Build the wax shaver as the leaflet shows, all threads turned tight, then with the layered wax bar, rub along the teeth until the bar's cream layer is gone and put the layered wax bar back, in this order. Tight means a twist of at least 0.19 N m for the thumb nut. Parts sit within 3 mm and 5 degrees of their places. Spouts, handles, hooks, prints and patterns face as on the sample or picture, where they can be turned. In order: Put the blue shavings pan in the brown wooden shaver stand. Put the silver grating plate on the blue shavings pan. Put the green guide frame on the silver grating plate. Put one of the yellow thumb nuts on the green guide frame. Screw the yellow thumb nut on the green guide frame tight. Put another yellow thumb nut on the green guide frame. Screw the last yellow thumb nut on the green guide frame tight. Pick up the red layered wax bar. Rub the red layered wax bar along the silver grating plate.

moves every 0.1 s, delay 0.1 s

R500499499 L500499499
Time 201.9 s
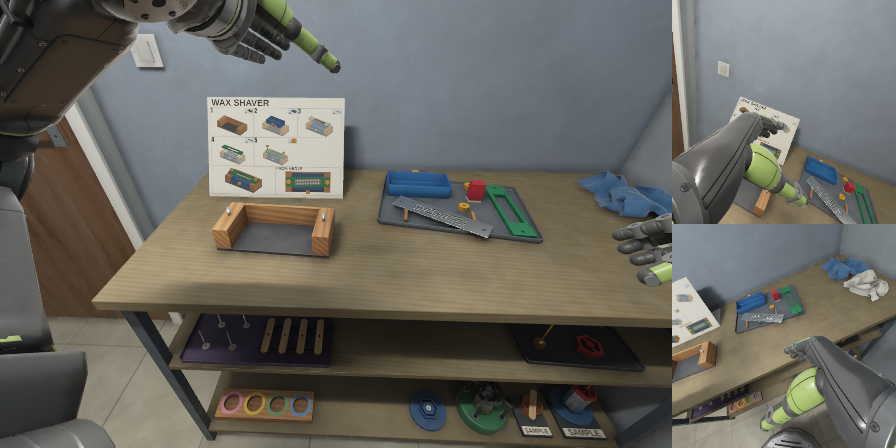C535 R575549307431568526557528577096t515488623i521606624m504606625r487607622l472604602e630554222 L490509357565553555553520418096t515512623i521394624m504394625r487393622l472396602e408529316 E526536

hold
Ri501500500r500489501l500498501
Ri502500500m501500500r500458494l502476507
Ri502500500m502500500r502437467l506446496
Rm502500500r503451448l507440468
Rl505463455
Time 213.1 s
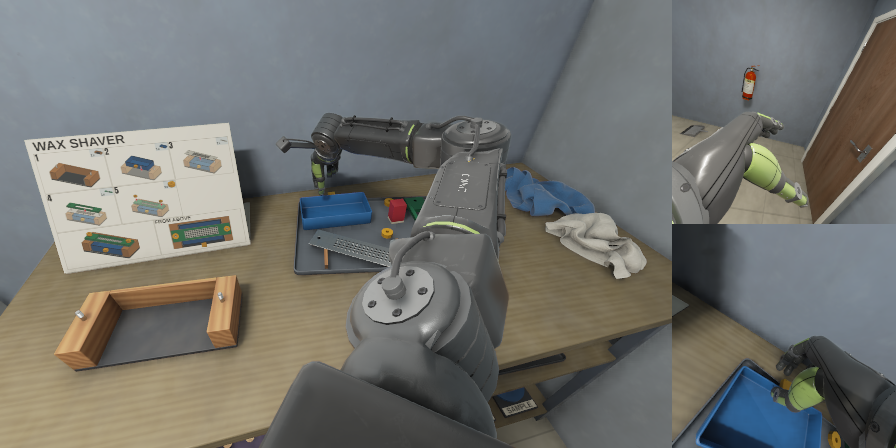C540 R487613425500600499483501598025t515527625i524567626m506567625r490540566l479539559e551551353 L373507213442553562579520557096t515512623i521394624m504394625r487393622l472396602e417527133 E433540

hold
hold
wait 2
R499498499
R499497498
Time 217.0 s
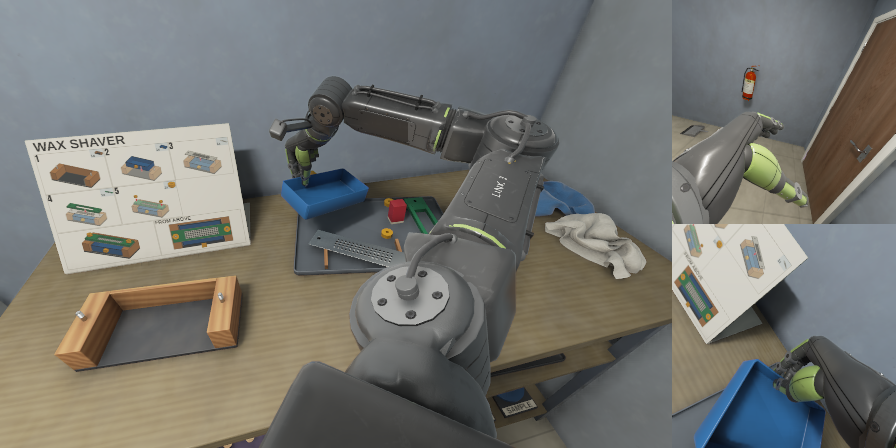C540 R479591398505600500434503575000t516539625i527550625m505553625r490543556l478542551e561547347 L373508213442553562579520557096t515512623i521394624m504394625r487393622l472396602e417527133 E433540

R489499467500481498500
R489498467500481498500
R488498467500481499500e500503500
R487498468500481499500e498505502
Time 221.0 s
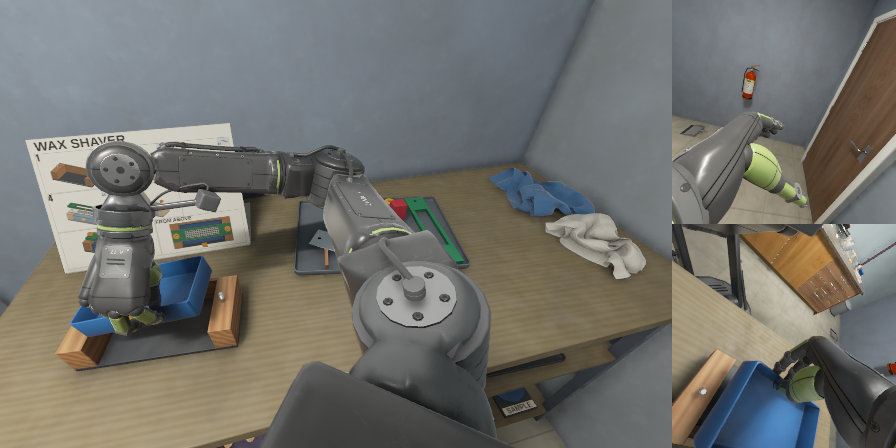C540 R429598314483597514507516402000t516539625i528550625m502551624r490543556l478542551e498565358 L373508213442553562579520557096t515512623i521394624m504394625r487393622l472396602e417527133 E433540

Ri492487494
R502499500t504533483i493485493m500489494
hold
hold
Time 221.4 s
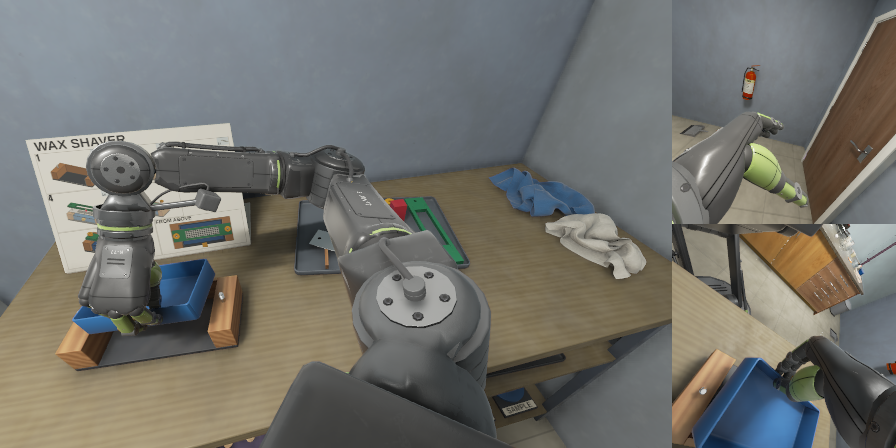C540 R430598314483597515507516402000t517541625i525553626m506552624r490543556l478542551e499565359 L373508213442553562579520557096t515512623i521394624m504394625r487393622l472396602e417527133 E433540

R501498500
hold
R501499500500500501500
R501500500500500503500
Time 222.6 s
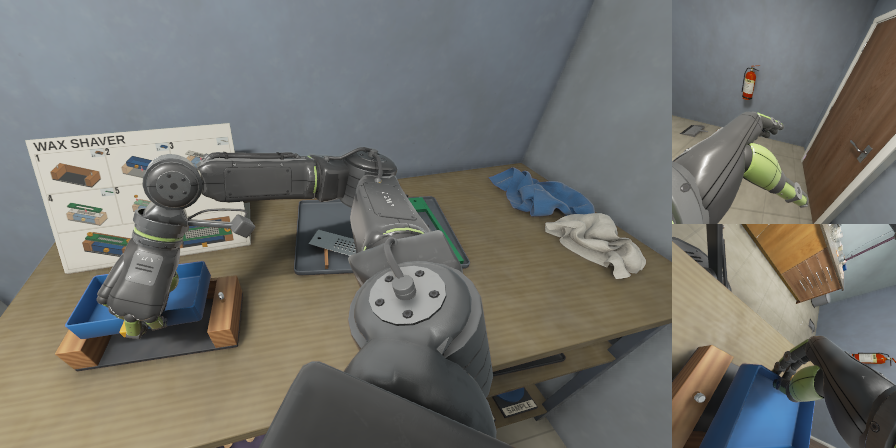C540 R429601314461591513496512401000t517540625i528550625m506554625r490543556l478542551e513567360 L373508213442553562579520557096t515512623i521394624m504394625r487393622l472396602e417527133 E433540

R501499499500500501500
R501499499
hold
R501501500e500498500
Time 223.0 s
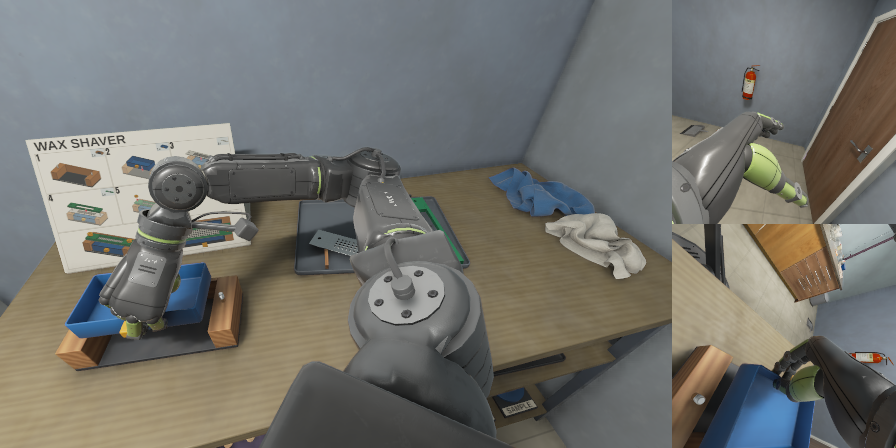C540 R429601314459590513496512401000t517540625i528550625m506554625r490543556l478542551e514567360 L373508213442553562579520557096t515512623i521394624m504394625r487393622l472396602e417527133 E433540

R501506500499500500500e502499500
R501512500499500501500e505502500
R502518500499499501500e504504499
R502521499i491484492
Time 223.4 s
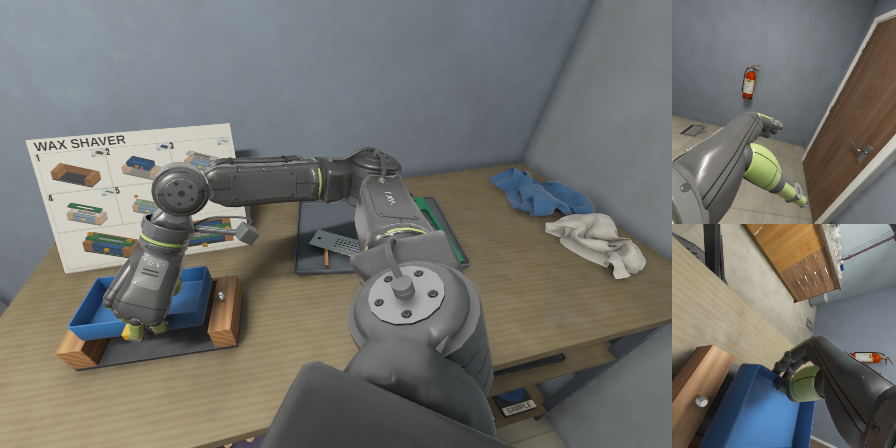C540 R429604314459590512496511401000t517540625i528550625m506554625r490543556l478542551e515567361 L373508213442553562579520557096t515512623i521394624m504394625r487393622l472396602e417527133 E433540

R501522500
R501523500
R501520501
R500516502
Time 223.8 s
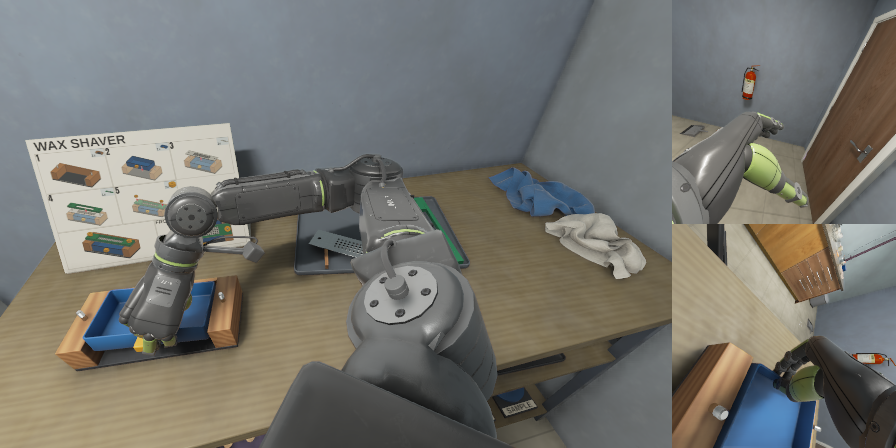C540 R430615314459591511497510401000t517540625i526551625m506554625r490543556l478542551e516570360 L373508213442553562579520557096t515512623i521394624m504394625r487393622l472396602e417527133 E433540

R500510502
R501505501
R501501501
hold
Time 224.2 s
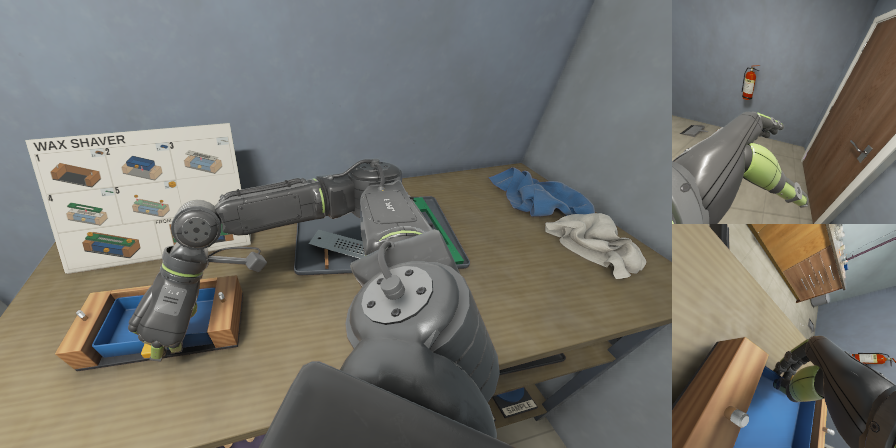C540 R429620315459590511497510401000t516540625i526551625m506554625r490543556l478542551e516571360 L373508213442553562579520557096t515512623i521394624m504394625r487393622l472396602e417527133 E433540

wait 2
Rt502518493i496491496m500493497
Rt500499500i500499500m500499500
Rt500498500i500502500m500502500
Rt500497500i501505500m500504500
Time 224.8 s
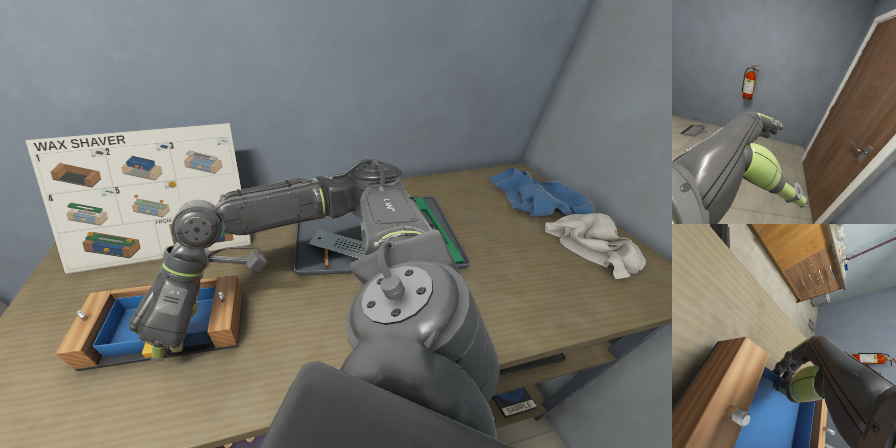C540 R429620315459590511497510401000t516538625i526551625m506554625r490543556l478542551e516571360 L373508213442553562579520557096t515512623i521394624m504394625r487393622l472396602e417527133 E433540

Rt500494499i501511500m500509499r500499502l500499501
Rt499494499i499508500m500507500r500500504l500499504
Rt499496499m500502500r500499503l500499503
Rt499499500i497501500r500498506l501499505
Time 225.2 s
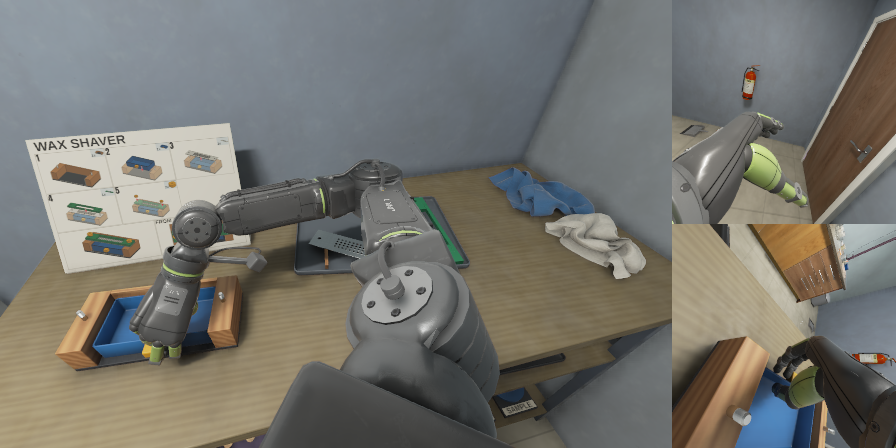C540 R429620315459590511497510401015t516532624i526561625m506562625r490543559l478540554e517571360 L373508213442553562579520557096t515512623i521394624m504394625r487393622l472396602e417527133 E433540

Rt500501500l501499504
R501498499r500501503l501499504
Rt500501500r500500502l500500502
R500498500r500500502
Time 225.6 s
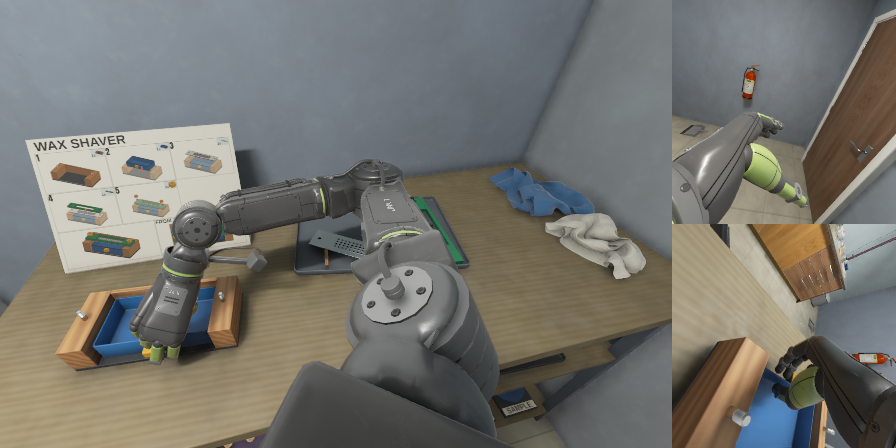C540 R429620315459590511497510401014t515532624i524561625m506561625r490541564l479539559e517571360 L373508213442553562579520557096t515512623i521394624m504394625r487393622l472396602e417527133 E433540

R500498500l500500501
Rr500499501
R501499499
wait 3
R501500499
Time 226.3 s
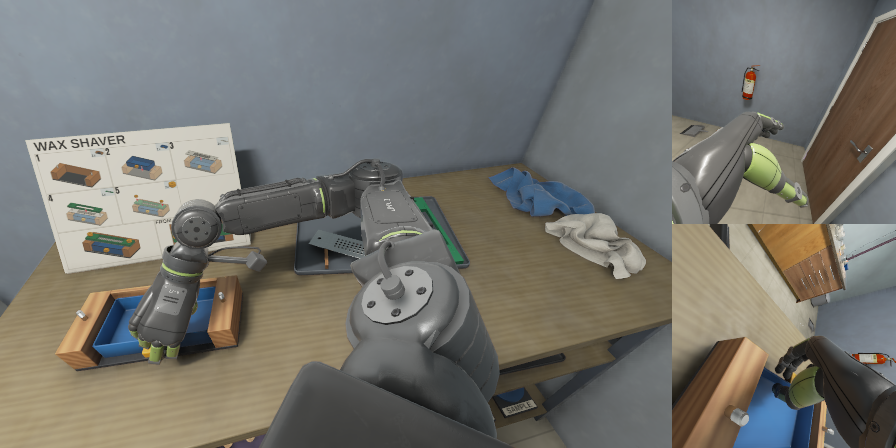C540 R429620315459590511497510401014t515533624i524561625m506561625r490540566l479539560e516571360 L373508213442553562579520557096t515512623i521394624m504394625r487393622l472396602e417527133 E433540

hold
hold
hold
R501492500t500487500i500513500m500513500
R501484500t500480500i500520500m500520500
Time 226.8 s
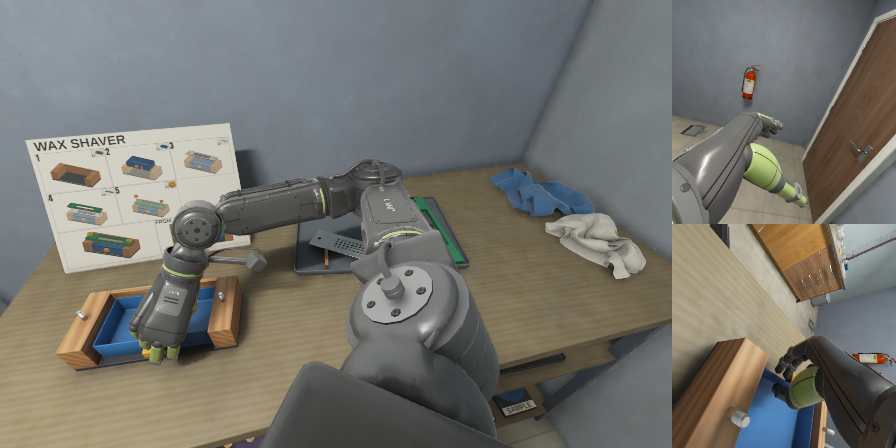C540 R429620315459590511497510401014t515533624i524561625m506561625r490540566l479539560e517571360 L373508213442553562579520557096t515512623i521394624m504394625r487393622l472396602e417527133 E433540

R501472500
R502463500i500508500
R506459503501501500500
R512460507502502500500
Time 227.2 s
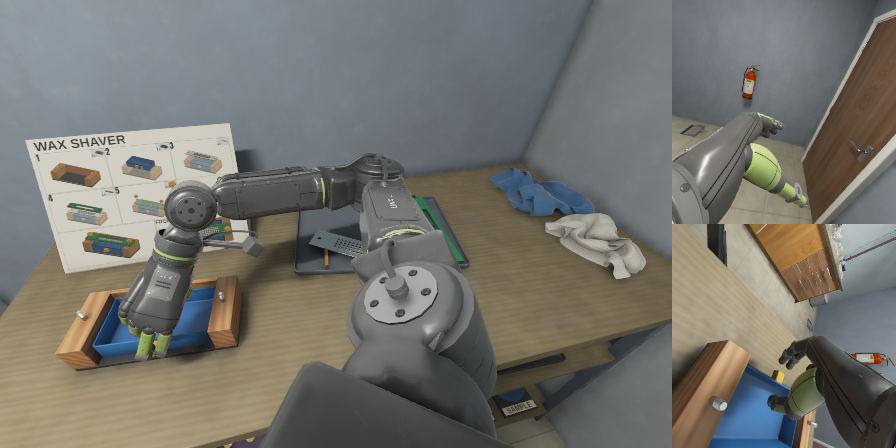C540 R430609315458590511497510401052t515514624i524580625m506580625r490540566l479539560e516568360 L373508213442553562579520557096t515512623i521394624m504394625r487393622l472396602e417527133 E433540

R524471514505503500500
R536483522508504501500
R542491526509504501500
R543495527509504500500
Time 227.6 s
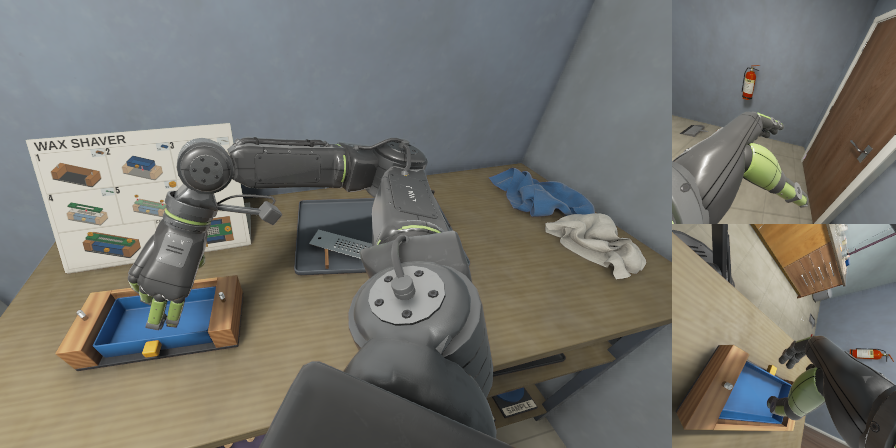C540 R439596322458589520492518402053t515513624i524581625m506581625r490540566l479539560e527561360 L373508213442553562580520557096t515512623i521394624m504394625r487393622l472396602e417527133 E433540

R543497527508505499500
R542497527508505498500
R541497527506505497500e546480478
R542498528503506497500e541485475
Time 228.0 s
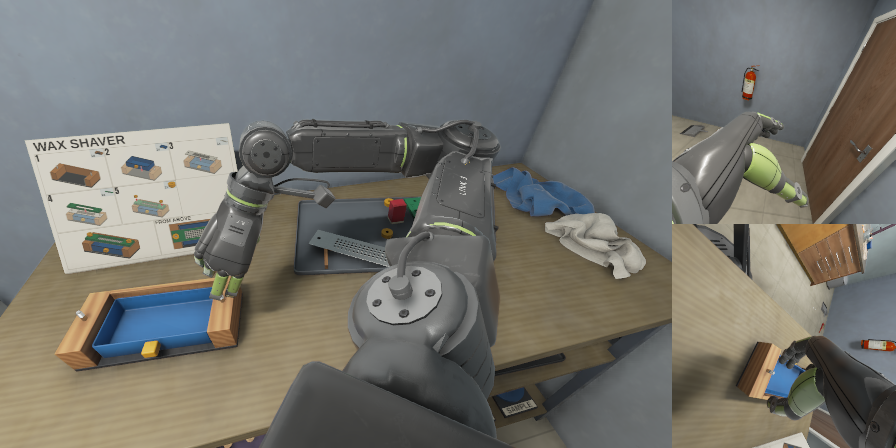C540 R460595336461585535485531406053t515513624i524581625m506581625r490540566l479539560e554549352 L373508213442553562579520557096t515512623i521394624m504394625r487393622l472396602e417527133 E433540

R542498528500507496500e537486474
R541499529498507494500
R541500530495507493500
R540500530492508493500
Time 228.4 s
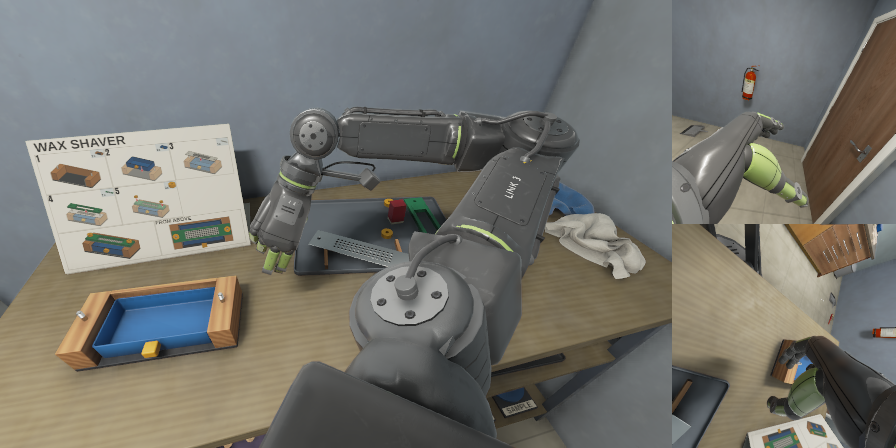C540 R476594347469587538478532408053t515513624i524581625m506581625r490540566l479539560e566545343 L373508213442553562579520557096t515512623i521394624m504394625r487393622l472396602e417528133 E433540

R540501530490508492500
R539502529488508492500
R538502528486507492500
R537503529485507491500
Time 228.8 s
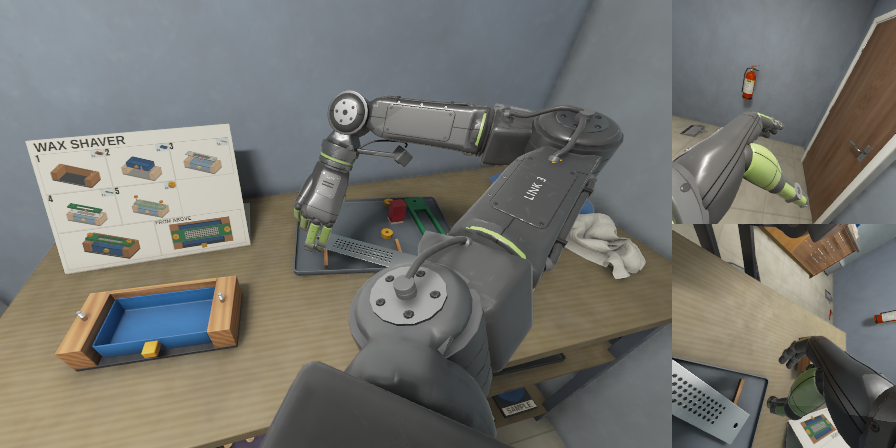C540 R494595360483595527470521407053t515513624i524581625m506581625r490540566l479539560e571542338 L373508213442553562579520557096t515512623i521394624m504394625r487393622l472396602e417528133 E433540

R536508528486506491500
R533514525487505492500
R526522520489504494500
R518530514492503496500
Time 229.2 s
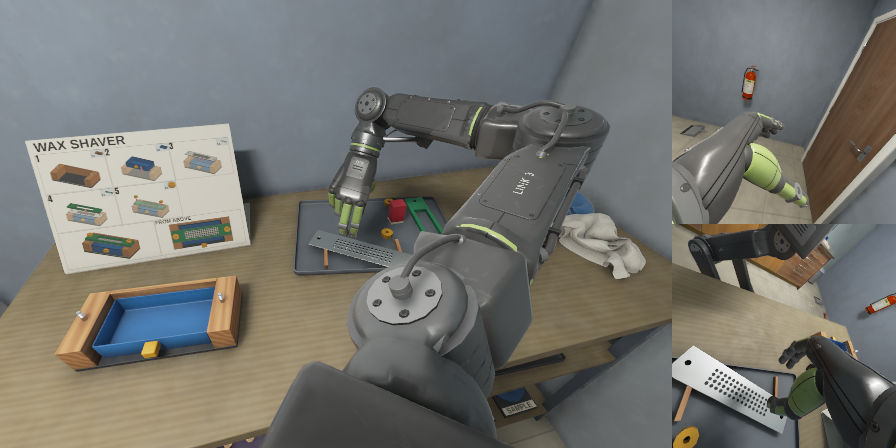C540 R511599372496600506463504407053t515513624i524581625m506581625r490540566l479539560e568542340 L373508213442553562579520557096t515512623i521394624m504394625r487393622l472396602e417528133 E433540

R509534508
R504534503499501498500
R501526500
R499517499
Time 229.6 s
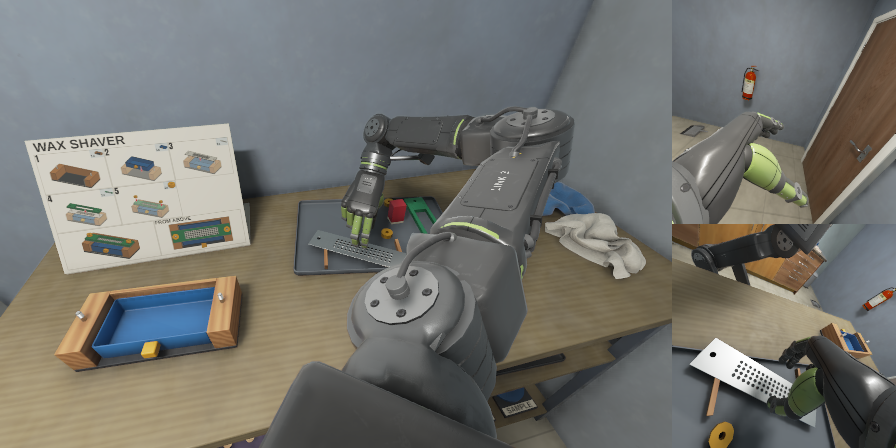C540 R516614376500600498460498408053t515513624i524581625m506581625r490540566l479539560e564544344 L373508213442553562579520557096t515512623i521394624m504394625r487393622l472396602e417528133 E433540

R499508499
hold
hold
hold
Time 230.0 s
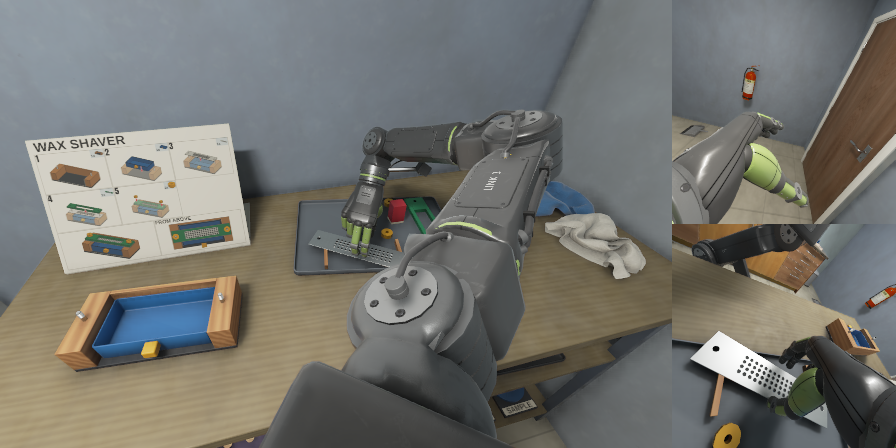C540 R517619376500600498460499408053t515513624i524581625m506581625r490540566l479539560e563545345 L373508213442553562579520557096t515512623i521394624m504394625r487393622l472396602e417528133 E433540

hold
hold
R497498499
hold
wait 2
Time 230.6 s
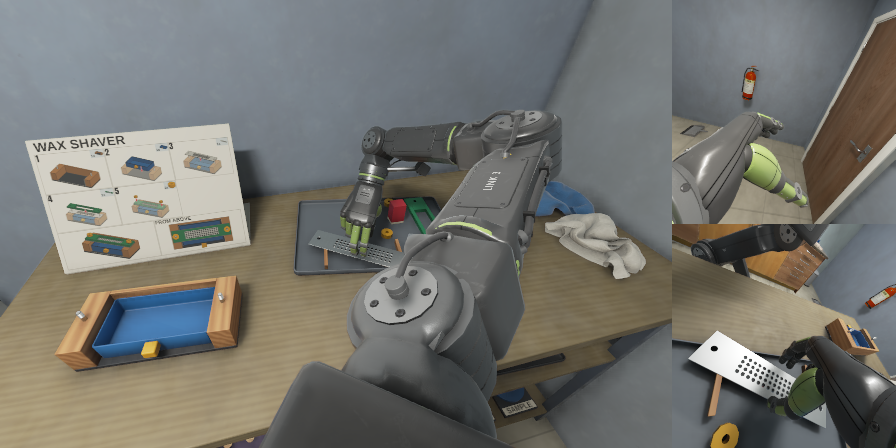C540 R516618376500600498460499408053t515513624i524581625m506581625r490540566l479539560e563545345 L373508213442553562579520557096t515512623i521394624m504394625r487393622l472396602e417528133 E433540

R499502499
R500505499501499500500
R500507499
R499508499
R499507499
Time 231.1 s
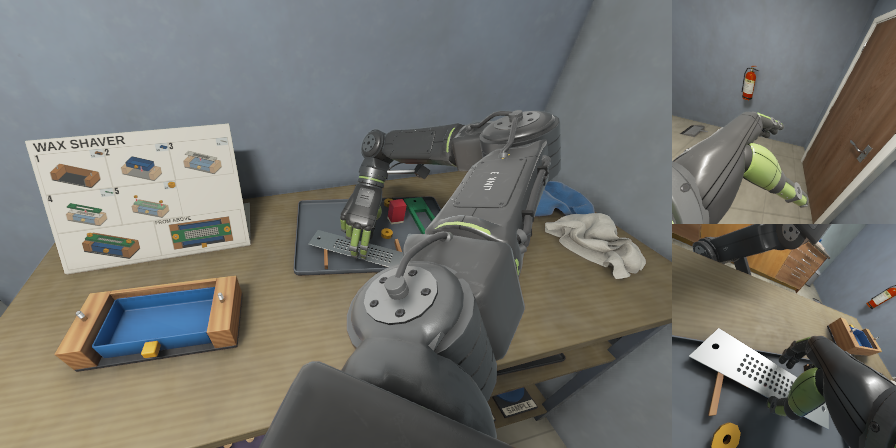C540 R516621376500600499461499408053t515513624i524581625m506581625r490540566l479539560e562546346 L373508213442553562579520557096t515512623i521394624m504394625r487393622l472396602e417528133 E433540

R500504499
R500501499
hold
hold
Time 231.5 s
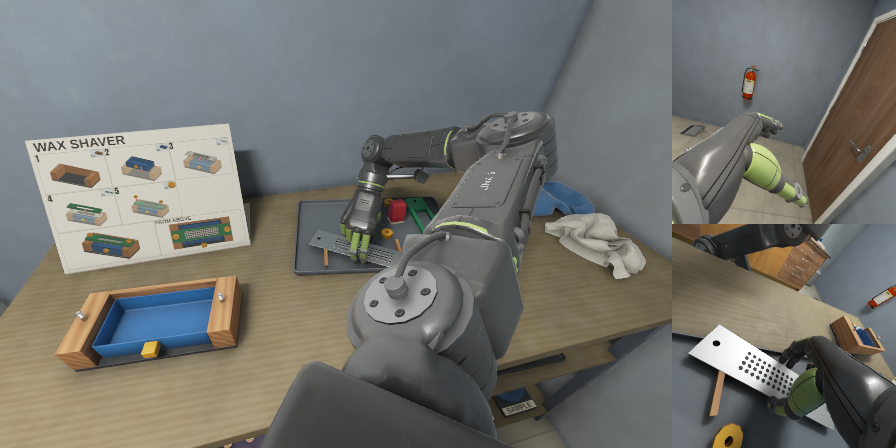C540 R516623376500600499461499408054t515512624i524581625m506581625r490540566l479539560e562546346 L373508213442553562579520557096t515512623i521394624m504394625r487393622l472396602e417528133 E433540

Rt500501500i500495500
R499498499
Rt500502500i500500501
Rt500510500i500499500m500497500r500500499l500500499
Rr500501498l500500498
Rt500508499i499496499m500496499r500500498l501500497
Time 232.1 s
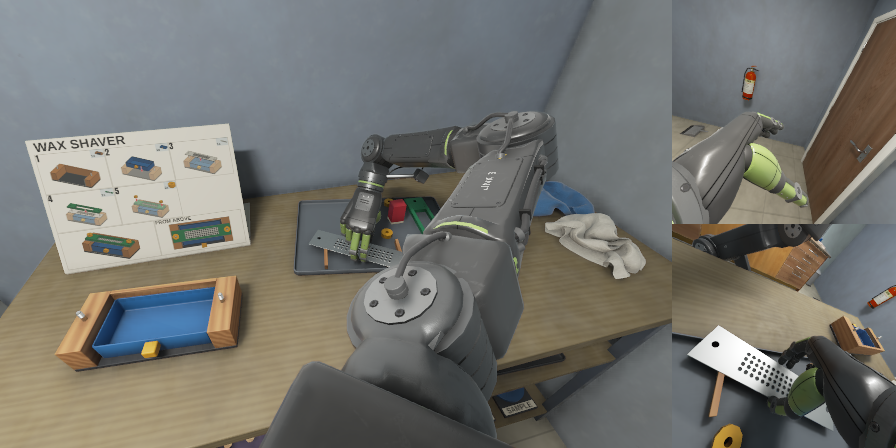C540 R516623376500600499461499408050t515514624i524579626m506580625r490540566l479539560e562546346 L373508213442553562579520557096t515512623i521394624m504394625r487393622l472396602e417528133 E433540

Rt500507499i499495500m500496500r500501498
Rt501506499i500495500m500496500r500501498l500501498
Rt501508499m500495500r500501498
R500500500t501509499i500496499m500495499r499500498l500501498
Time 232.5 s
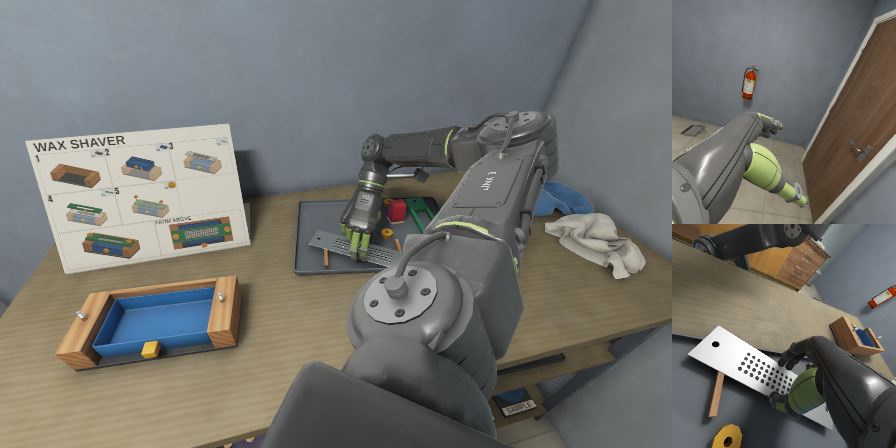C540 R516622376500600499461499408041t515520624i524575625m506578625r490541562l478540556e562546346 L373508213442553562579520557096t515512623i521394624m504394625r487393622l472396602e417528133 E433540

Rt501510498r499500498
R500499500t501511498i500496499m500494498
R500498499t501512498i499495500m500493499r500501498l500500499
R499492499t501513497i499494499m500492498
R499484499t501515497r500501498l500500499
R499471499
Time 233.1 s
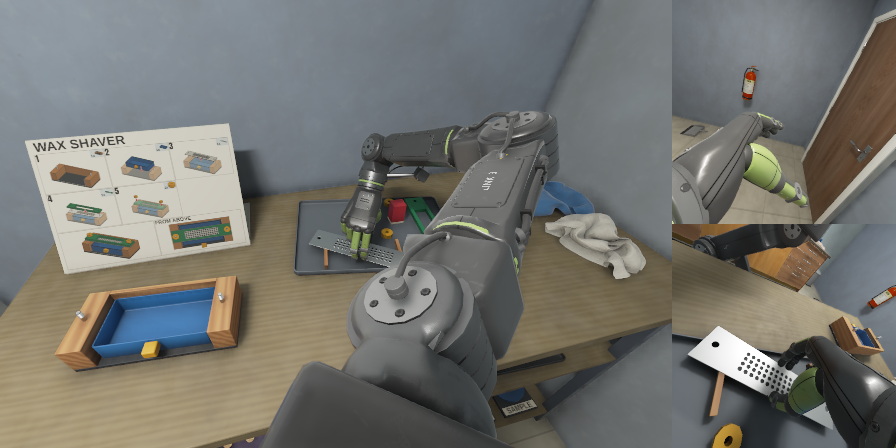C540 R516622376500600499461499408041t515520624i523575625m506578625r490542559l478541554e562546346 L373508213442553562579520557096t515512623i521394624m504394625r487393622l472396602e417527133 E433540

R498461499t501517497i499493499m500491498l501501499
R491457495500498500500t502518496i499492499m500490498r500500499l501501499
R481461490500497500500t502519495m500490497r500500498l500501499
R469474485500495500500t502520495i499491498m499489497r500501498l500500499
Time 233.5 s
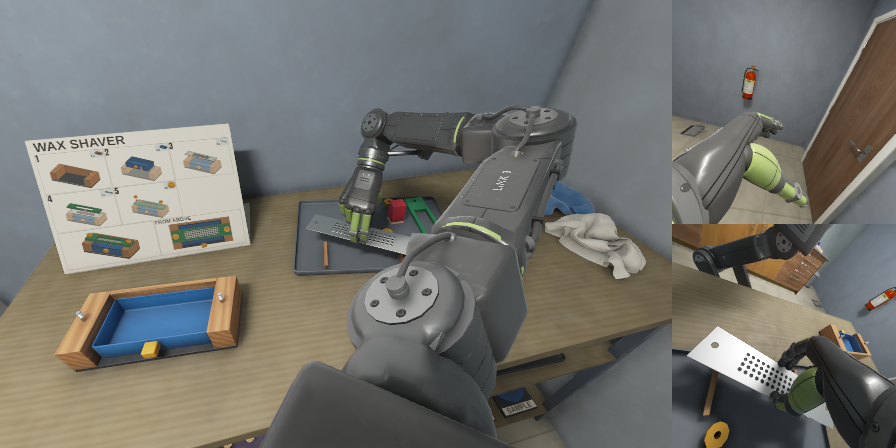C540 R514607375500600499462499407041t515520624i523575625m507578626r490542558l479541553e564544344 L373508213442553562579520557096t515512623i521394624m504394625r487393622l472396602e417528133 E433540

R458487480500494500500
R452494477500493500500
R453497476500492500500
R452499475500492500500
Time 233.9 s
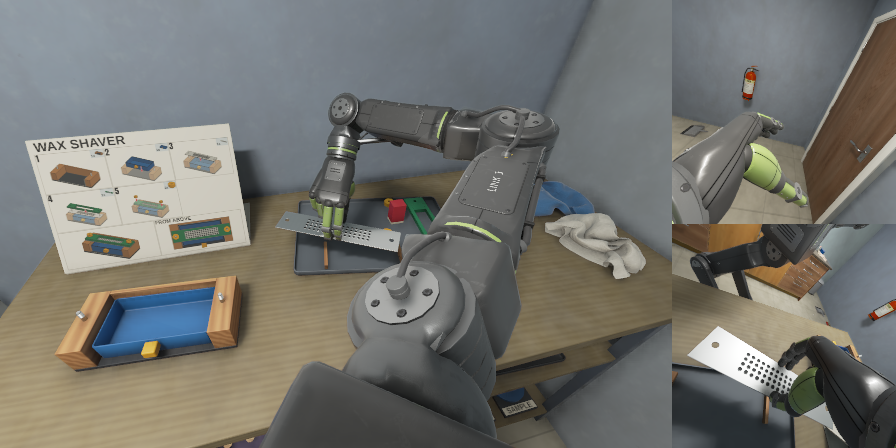C540 R498600367500600500470500404041t515520624i523575625m506578626r490543557l478541552e559546348 L373508213442553562579520557096t515512623i521394624m504394625r487393622l472396602e417527133 E433540

R453499475500493500500
R453498476500493501500
R452498475500492501500
R453498475500492500500
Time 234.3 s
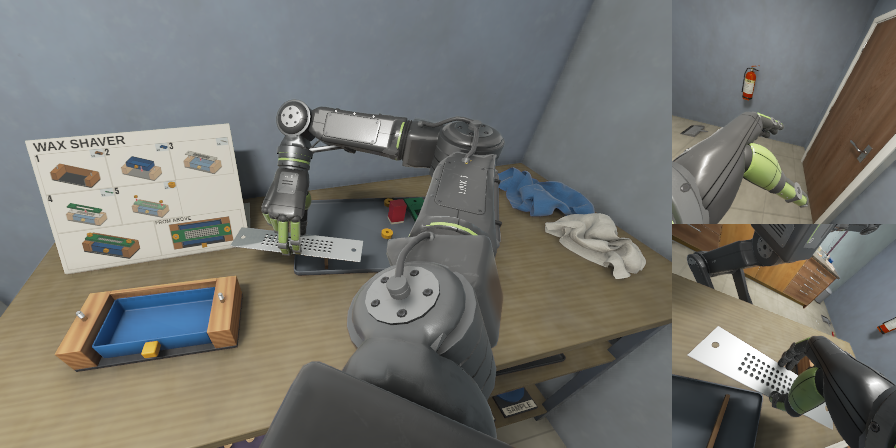C540 R478600357501600500482500402041t515520624i523575625m506578626r490543557l478541552e546553355 L373508213442553562579520557096t515512623i521394624m504394625r487393622l472396602e417527133 E433540

R453498475500493500500
R453498475500493501500
R453498476500493501500e451514505
R453498476500492500500e447508502
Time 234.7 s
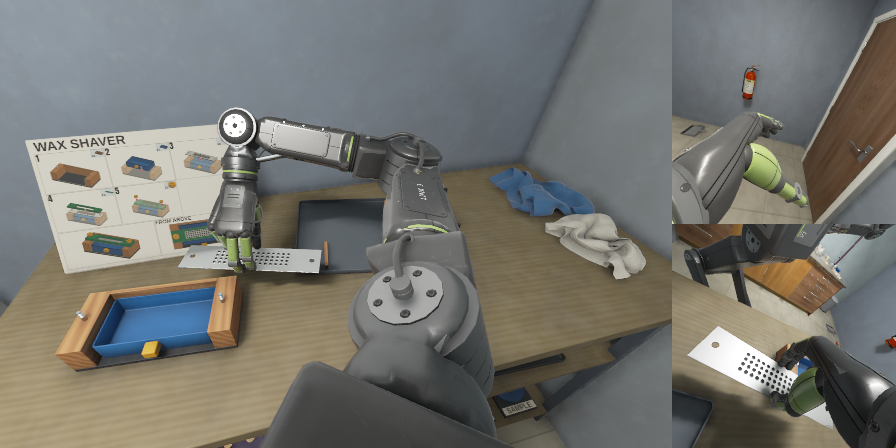C540 R457600346501600500493500400041t515520624i523575625m506578626r490543557l478541552e527562360 L373508213442553562579520557096t515512623i521394624m504394625r487393622l472396602e417527133 E433540

R454498475500492500500e447507498
R454498475500493501500
R455498476500493501500
R459500478500493501500
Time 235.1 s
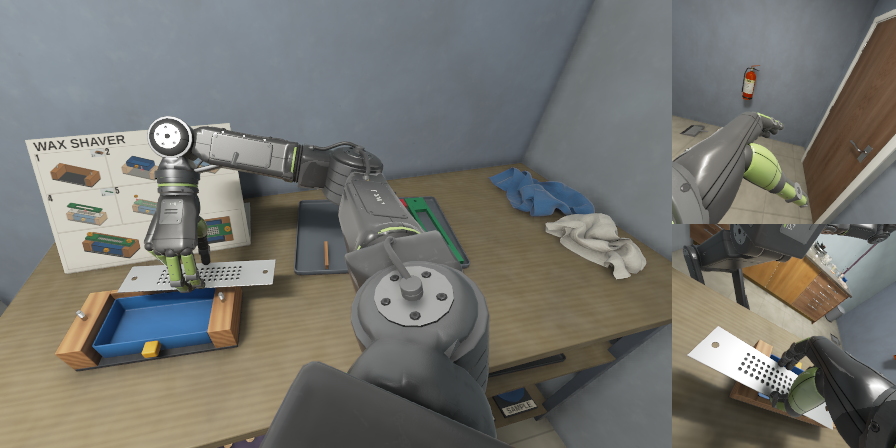C540 R437600336501600499505499400041t515520624i523575625m506578626r490543557l478541552e503565359 L373508213442553562579520557096t515512623i521394624m504394625r487393622l472396602e417527133 E433540

R464502480501494501500
R476505486501496501500
R487506492500498501500
R496504497
